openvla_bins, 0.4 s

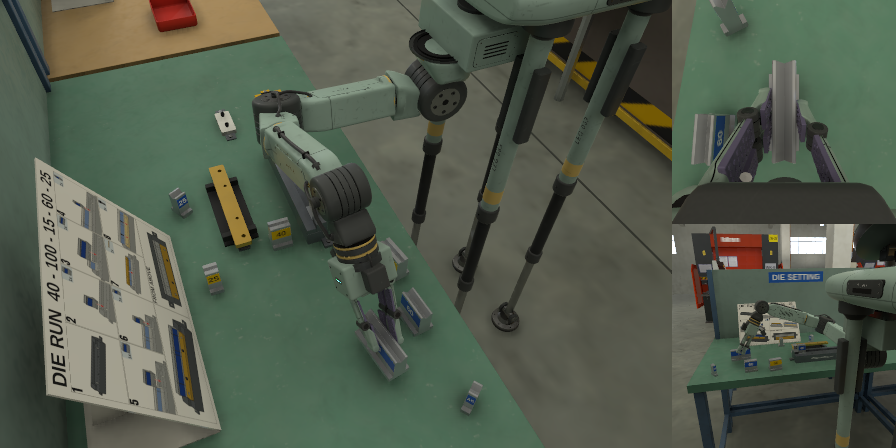R 72 174 840, 27 89 37, -85 40 -34, 24. Base. Camera 824, 0 -66 -75

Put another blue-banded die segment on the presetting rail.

100 51 155 129 136 132 27 128 128 128
